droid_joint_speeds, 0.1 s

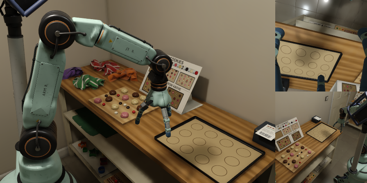R joints 6 6 107 1 60 -96, 414 -43 244, 0 0 -100, 0 100 0, 142, tips 0 -82 147, 71 41 147, -71 41 147. Torso joints 289. Base. Camera 32 -797 797, 33 83 -44, 93 -38 -2

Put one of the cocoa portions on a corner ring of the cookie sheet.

[0.00, 0.00, 0.00, 0.00, 0.00, 0.00, 0.00, 0.000, 0.000, 0.000, 0.000, 0.000, 0.000, 0.000, 0.000, 0.000, 0.000, 0.000, 0.000, 0.00]
